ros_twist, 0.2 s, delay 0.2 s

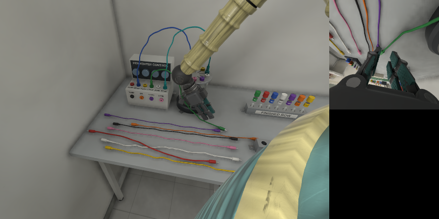R 623 -216 81, -34 -50 -79, 82 -58 1, 26. Base. Camera 134 133 602, 73 -20 -66, -27 -96 -1

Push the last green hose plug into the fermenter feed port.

twist: {linear: {x: -0.030, y: -0.064, z: -0.011}, angular: {x: 0.41, y: -0.37, z: -0.38}}
gripper: {position: 0.026}
cmd_vel: {linear: {x: 0.000, y: 0.000}, angular: {z: 0.00}}
